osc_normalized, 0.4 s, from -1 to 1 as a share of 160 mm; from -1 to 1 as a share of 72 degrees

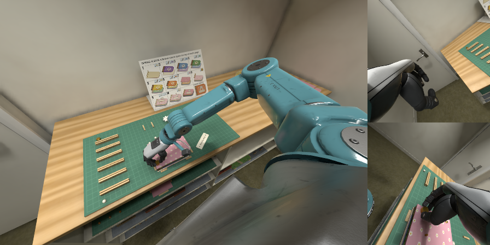R 392 -111 58, 0 0 -100, 39 92 0, 12, tips 14 33 124, 24 59 125, 6 59 125. L 362 417 408, 0 0 -100, -100 0 0, 13, tips 17 -27 107, 17 -67 108, 6 -44 74. Base. Head -37 47. Camera 122 -48 571, 54 -41 -73, -60 -80 0

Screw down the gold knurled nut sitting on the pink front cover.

[0.003, 0.001, 0.000, 0.000, 0.001, -0.511, 1.00, 0.007, 0.028, -0.006, -0.002, -0.007, 0.000, 0.000, -0.008, -0.005, 0.000, 0.000, 0.000, 0.000, 0.000, 0.000, 0.73, 0.000, 0.000, 0.000, 0.000, 0.000, 0.000, 0.000, 0.000, 0.000, 0.000, 0.000, 0.000, 0.000, 0.000]
